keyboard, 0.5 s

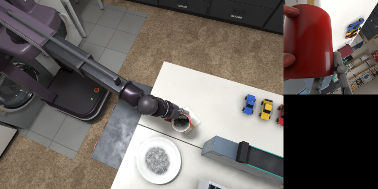R 118 737 217, 77 64 -1, 40 -46 79, 8. Camera 1753, -8 92 39, 100 9 0

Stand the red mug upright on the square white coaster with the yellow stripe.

> d28 f16 w31 k16 e2 j10 x8
